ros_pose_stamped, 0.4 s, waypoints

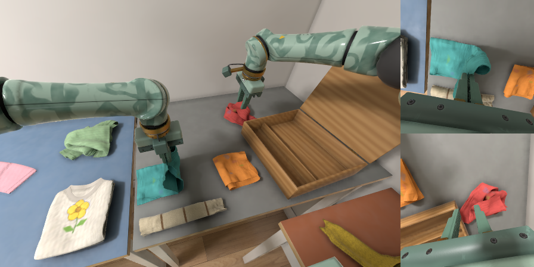R 634 -305 146, 17 0 -99, 99 -1 17, 30. L 469 8 112, -1 -3 -100, 0 -100 3, 2. Base. Head -14 46. Camera 174 -20 503, 68 -17 -72, -25 -97 0
right_pose: {position: {x: 0.6336, y: -0.3052, z: 0.1461}, orientation: {x: 0.706, y: 0.703, z: 0.061, w: 0.060}}
right_gripper: {position: 0.0297}
left_pose: {position: {x: 0.4686, y: 0.0082, z: 0.1120}, orientation: {x: 1.000, y: 0.001, z: -0.004, w: 0.014}}
left_gripper: {position: 0.0024}
base: {forward: 0.0000, left: 0.0000, turn_left: 0.000}
head: {pan: -0.251, tilt: 0.798}

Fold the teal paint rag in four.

right_pose: {position: {x: 0.6330, y: -0.3044, z: 0.1470}, orientation: {x: 0.706, y: 0.703, z: 0.061, w: 0.060}}
left_pose: {position: {x: 0.4680, y: 0.0559, z: 0.1004}, orientation: {x: 0.997, y: 0.001, z: -0.003, w: 0.077}}
left_gripper: {position: 0.0000}
base: {forward: 0.0002, left: -0.0002, turn_left: 0.000}
head: {pan: -0.248, tilt: 0.799}
